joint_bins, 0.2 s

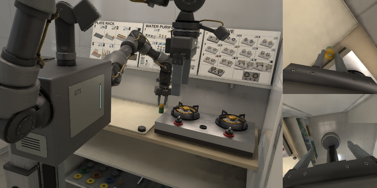R joints 164 -1 -141 92 -32 72 -172, 450 -76 479, 0 0 -100, 0 -100 0, 110. L joints 16 113 -54 92 -57 11 24, 205 774 113, -9 16 -98, 87 50 0, 32. Torso joints 722. Base. Camera 542 -656 631, -31 90 -30, 94 33 5

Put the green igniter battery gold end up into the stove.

128 128 128 128 128 128 128 255 125 139 151 143 112 134 135 50 128 128 128 128
